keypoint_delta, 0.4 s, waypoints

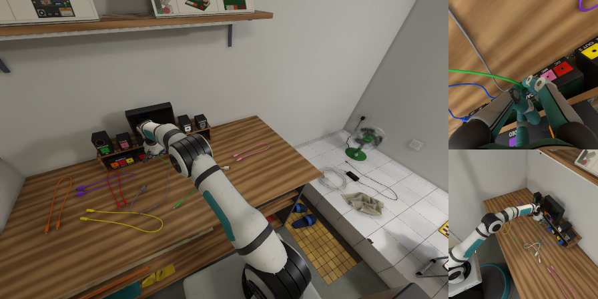R -382 705 714, -15 94 31, -41 -34 85, 23, tips 0 28 100, 9 -2 147, 10 11 147, -11 11 148, -9 -2 147. Base. Camera 783, 0 68 73, 100 0 0

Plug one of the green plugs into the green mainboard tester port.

R490534510492494514505504489t500500499i491504494m491496496r509494495l508506494 B500500500
